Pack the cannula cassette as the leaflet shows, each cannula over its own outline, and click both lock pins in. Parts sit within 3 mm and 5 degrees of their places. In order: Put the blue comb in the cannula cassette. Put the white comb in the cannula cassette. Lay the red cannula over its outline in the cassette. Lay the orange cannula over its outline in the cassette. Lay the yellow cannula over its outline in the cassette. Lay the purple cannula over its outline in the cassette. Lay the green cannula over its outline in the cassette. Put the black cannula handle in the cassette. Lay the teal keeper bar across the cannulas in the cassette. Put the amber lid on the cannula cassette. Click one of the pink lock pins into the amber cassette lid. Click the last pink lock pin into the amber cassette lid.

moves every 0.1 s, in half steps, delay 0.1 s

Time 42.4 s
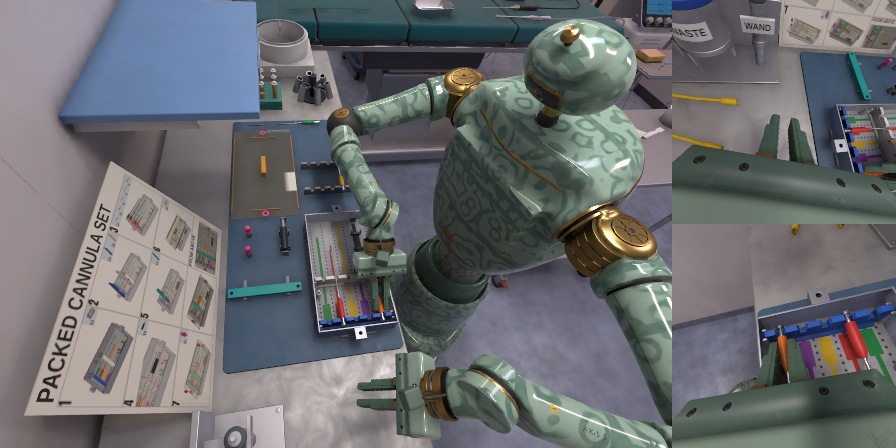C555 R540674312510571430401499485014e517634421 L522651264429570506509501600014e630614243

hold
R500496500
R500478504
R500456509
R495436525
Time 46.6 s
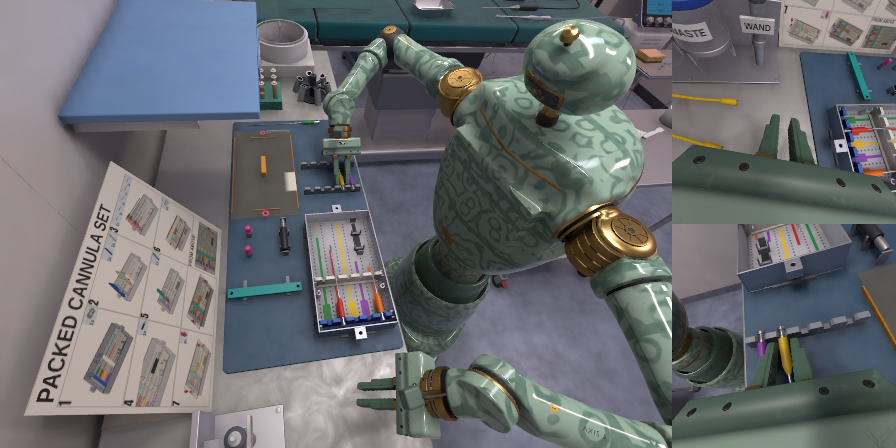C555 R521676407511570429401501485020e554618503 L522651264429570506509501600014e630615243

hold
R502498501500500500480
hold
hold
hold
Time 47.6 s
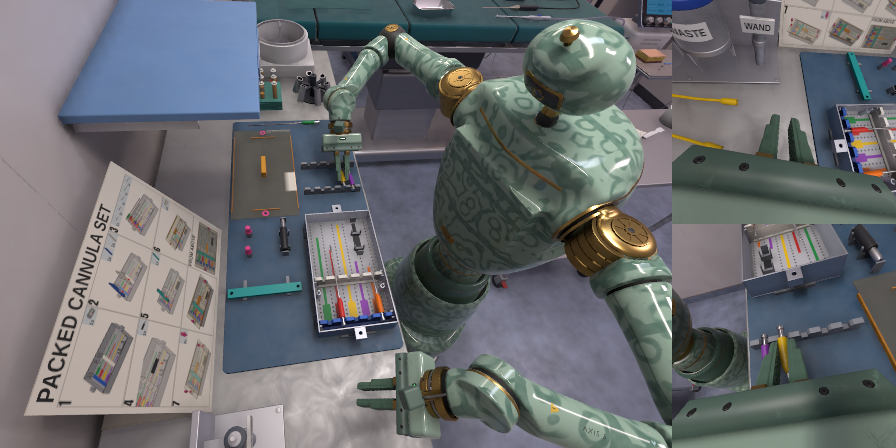C555 R521671407511570429401500485011e555617504 L522651264429570506509501600014e630615243

R503450436
R505478407e429516454
R505494391e416518438
R505500391
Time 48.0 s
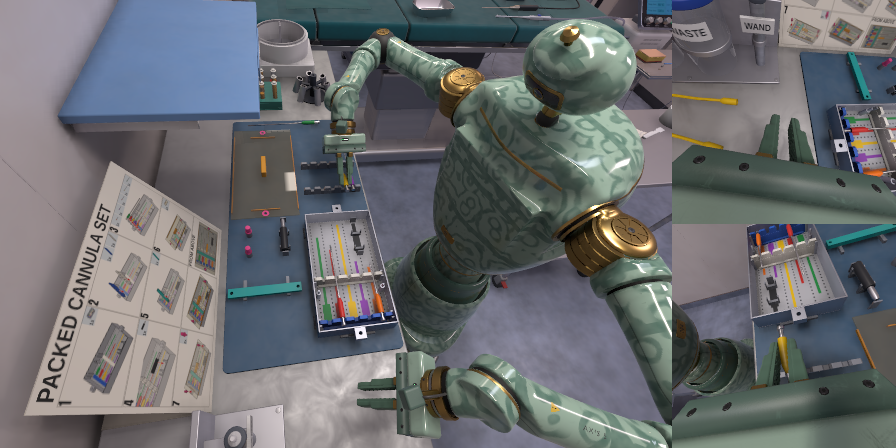C555 R521663395511570430401501485011e547619498 L522651264429570506509501600014e630615243

R508502390
R508502390
R506504389
R506504389
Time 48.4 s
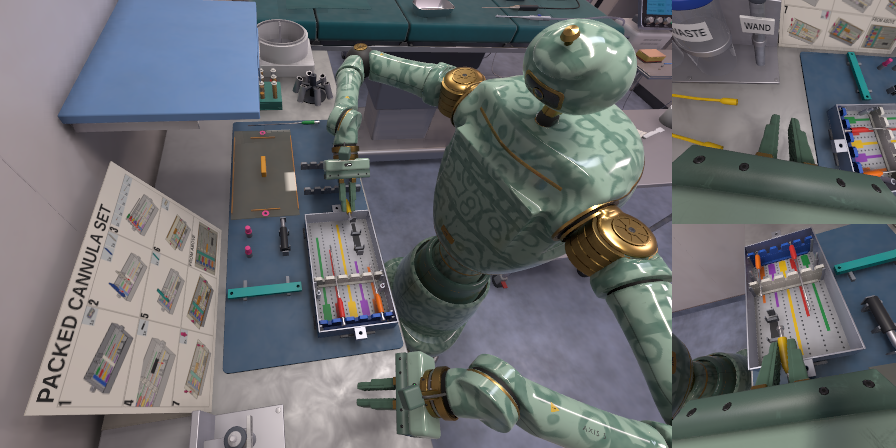C555 R523663372511571430401501485011e530623482 L522651264429570506509501600014e630614243

R508502390e447508398
R508502390497500501500
R506504389
R507504392
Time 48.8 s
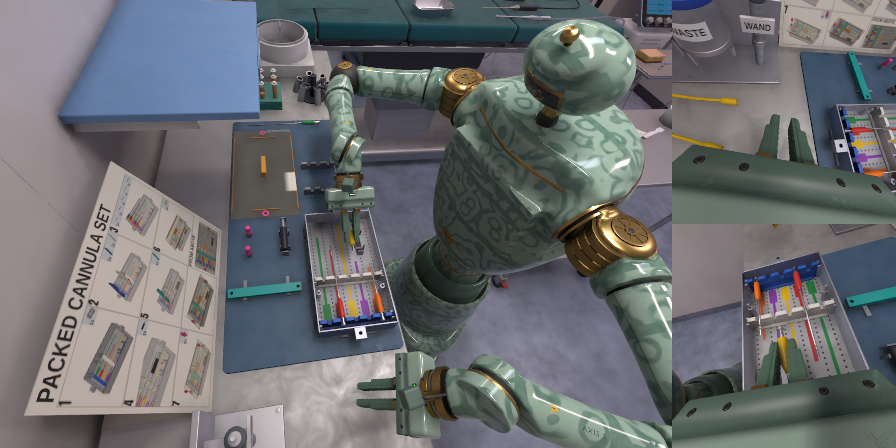C555 R524664346511570430401500484011e518625460 L522651264429570506509501600014e630615243

R507504392
R507504392
R505504395500502500500
R506504403
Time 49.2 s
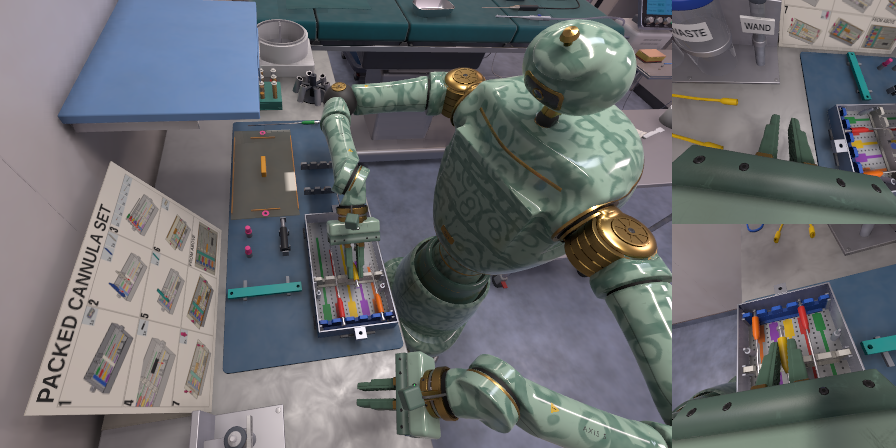C555 R525664326512570430401501484011e514627437 L522651264429570506509501600014e630614243

R505502425
R503502449
R500500475
hold
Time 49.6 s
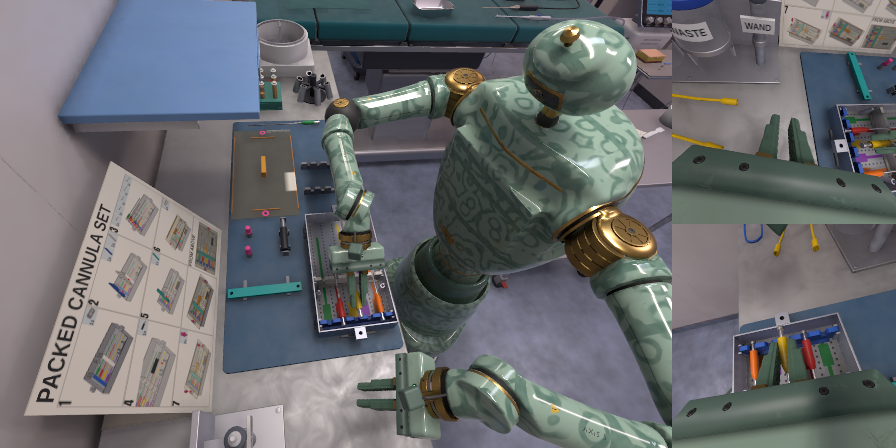C555 R526665309511570430401500485011e515628421 L522651264429570506509501600014e630614243

R500500500
hold
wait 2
R498510504
R497524505
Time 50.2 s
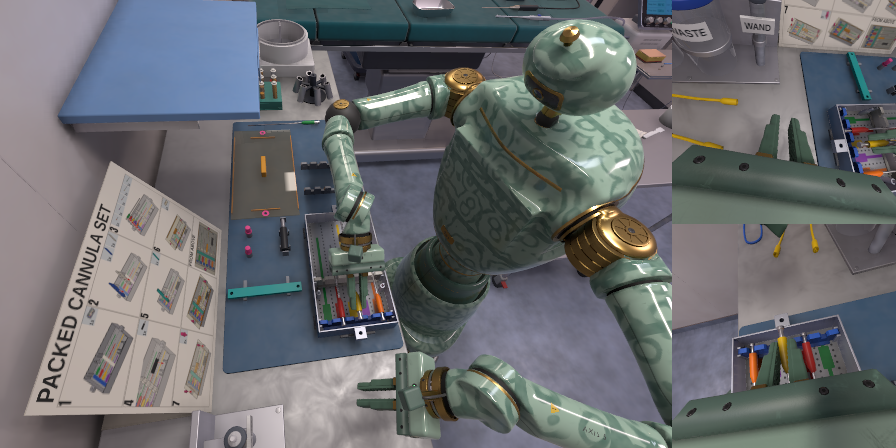C555 R526665309511570430401500485011e516628420 L522651264429570506509501600014e630615243

R497532505499500502500
R498530504
R499526502
R500520500
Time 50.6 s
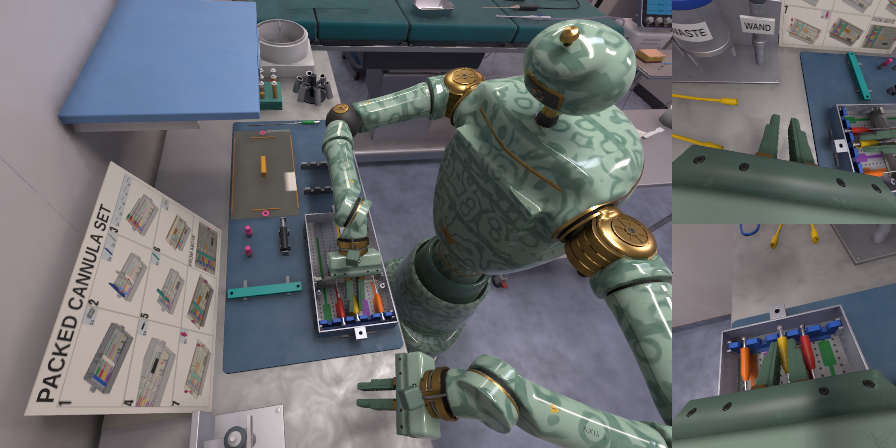C555 R526672310510570429401500485011e516631421 L522651264429570506509501600014e630615243

R502512501
hold
hold
hold
R500500500500500500510
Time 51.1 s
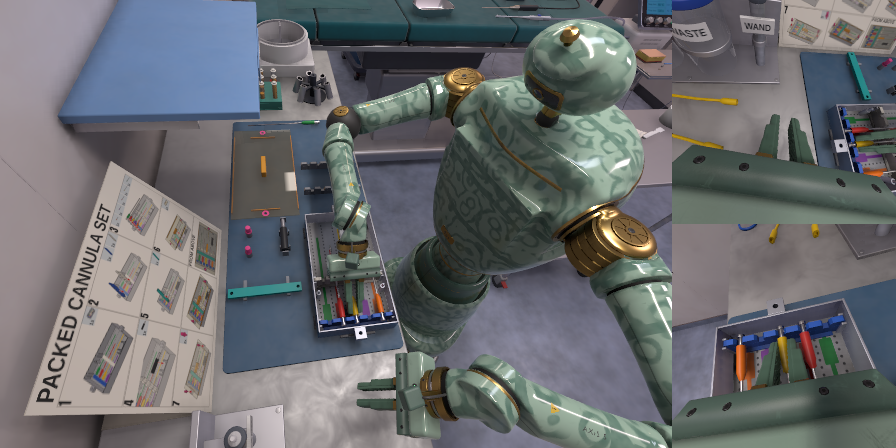C555 R526674310510570429401500485011e517633421 L522651264429570506509501600014e630614243

R500500500500500500509
hold
hold
R501486503
